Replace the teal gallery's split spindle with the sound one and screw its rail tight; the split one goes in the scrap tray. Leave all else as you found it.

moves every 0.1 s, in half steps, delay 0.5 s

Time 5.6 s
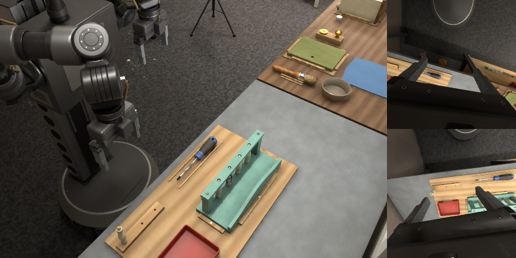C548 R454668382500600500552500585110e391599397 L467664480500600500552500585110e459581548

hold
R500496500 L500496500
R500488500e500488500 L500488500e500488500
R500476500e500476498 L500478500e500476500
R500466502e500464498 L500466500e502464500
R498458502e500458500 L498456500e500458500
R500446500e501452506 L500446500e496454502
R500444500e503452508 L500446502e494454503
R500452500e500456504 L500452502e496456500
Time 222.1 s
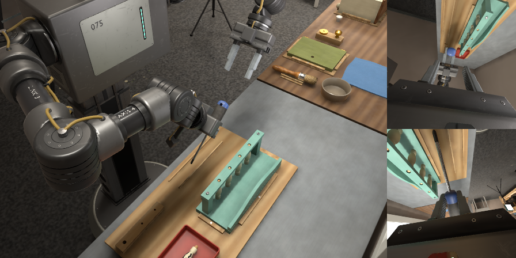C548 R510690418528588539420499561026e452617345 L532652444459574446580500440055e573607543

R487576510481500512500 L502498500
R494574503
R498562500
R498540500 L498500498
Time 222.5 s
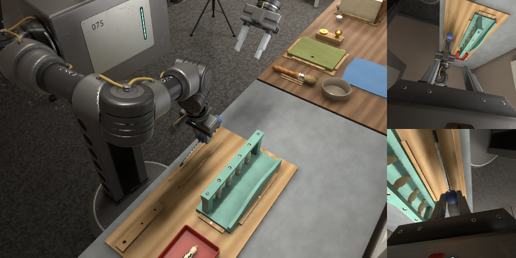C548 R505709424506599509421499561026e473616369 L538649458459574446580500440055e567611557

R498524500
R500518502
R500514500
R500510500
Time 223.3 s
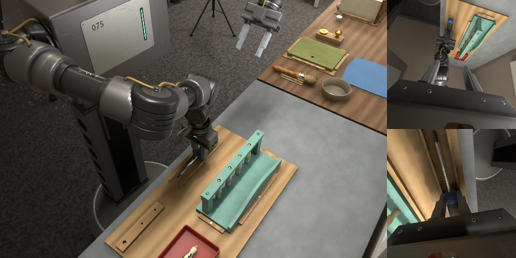C548 R503728425500600500421500561026e478630378 L538649458459574446580500440055e567611558

hold
hold
R498484500
R498466500e502468498
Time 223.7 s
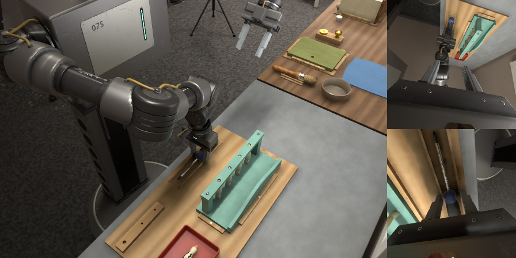C548 R503729425500600500421500561047e478631378 L538649458459574446580500440055e567611558

R498440498
R496418497
R483406490
R470406483
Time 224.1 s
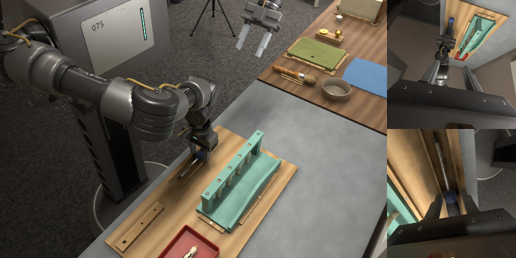C548 R503728425500600500421500561047e478630378 L538649458459574446580500440055e567611558

R459412477e474428469
R453418473e468406472
R448422472e460406469
R449426474e456422467
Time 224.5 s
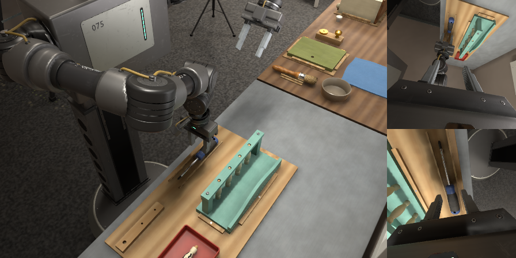C548 R502715425501600500421500561047e478621376 L538649458459574446580500440055e567611558

R461442480e465452474
R476462487e476468481
R487482493
hold
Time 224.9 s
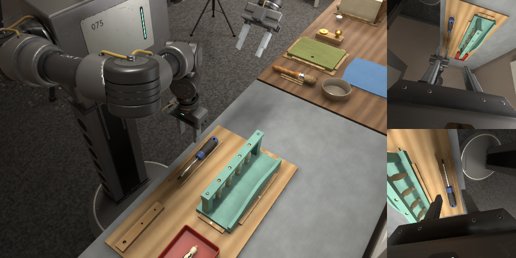C548 R492694419501600500421501561047e470599368 L538649458459574446580500439055e567611558

hold
hold
hold
hold
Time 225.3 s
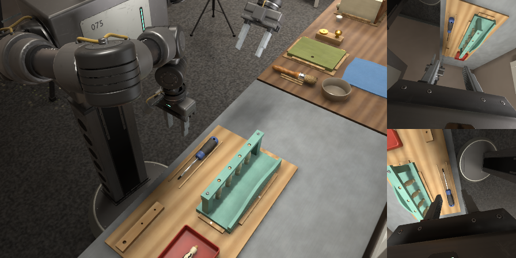C548 R486686416501600500421500561047e464592364 L538649458459574446580500440055e567611558

hold
hold
hold
hold
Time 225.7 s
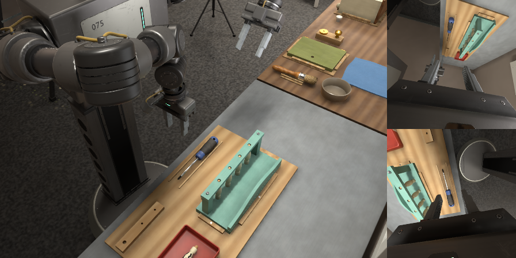C548 R486685416500600500421500561047e464592364 L538649458459574446580500440055e567611558

hold
hold
hold
hold
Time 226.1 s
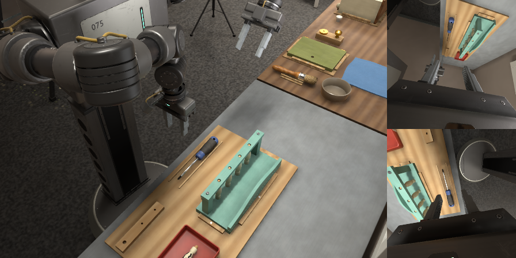C548 R486686416500600500421500561047e464592364 L538649458459574446580500440055e567611558

hold
hold
hold
hold
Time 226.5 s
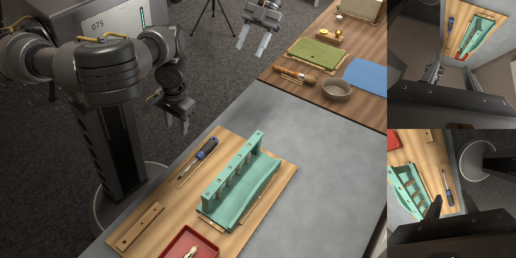C548 R486686416500600500421500561047e464592364 L538649458459574446580500440055e567611558

done
